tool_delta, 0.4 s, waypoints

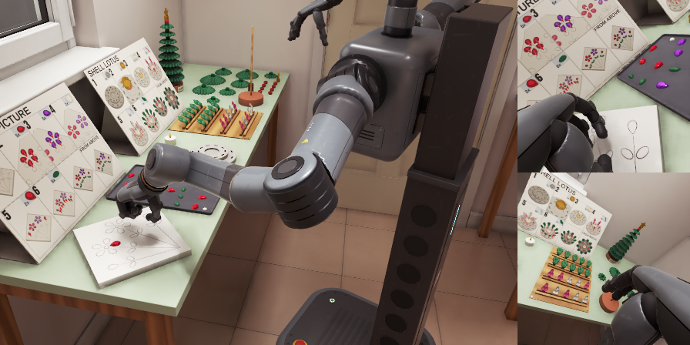R 169 359 1470, 0 100 -1, -83 0 55, 96, tips 17 -13 122, 29 106 123, 6 107 125, -18 107 121. L -256 645 876, 4 100 7, 92 -1 -39, 10, tips 17 -28 107, 26 -65 109, 6 -44 75, -13 -40 67. Camera 1455, 1 50 86, 100 -3 0

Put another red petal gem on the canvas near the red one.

R499500500t500500500 L616544523505500445501t500501500i500499500m500500500r500500500
